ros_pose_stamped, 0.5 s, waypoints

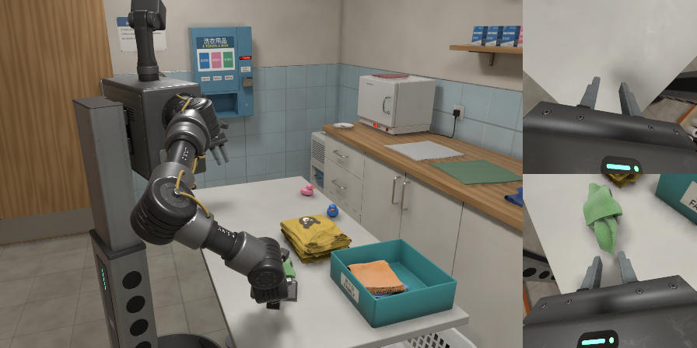R 139 -510 863, 52 54 -66, 72 -70 0, 30. L 448 256 980, 13 -47 -87, -97 -26 -1, 35. Base. Camera -433 -1229 1533, 56 76 -34, 80 -60 -2
right_pose: {position: {x: 0.1390, y: -0.5099, z: 0.8628}, orientation: {x: -0.839, y: -0.354, z: -0.380, w: 0.161}}
right_gripper: {position: 0.0295}
left_pose: {position: {x: 0.4479, y: 0.2564, z: 0.9802}, orientation: {x: 0.768, y: -0.590, z: 0.201, w: 0.151}}
left_gripper: {position: 0.0355}
base: {forward: 0.0000, left: 0.0000, turn_left: 0.000}

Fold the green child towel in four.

right_pose: {position: {x: 0.1584, y: -0.4938, z: 0.8407}, orientation: {x: -0.839, y: -0.354, z: -0.380, w: 0.161}}
left_pose: {position: {x: 0.4479, y: 0.2563, z: 0.9803}, orientation: {x: 0.767, y: -0.590, z: 0.202, w: 0.151}}
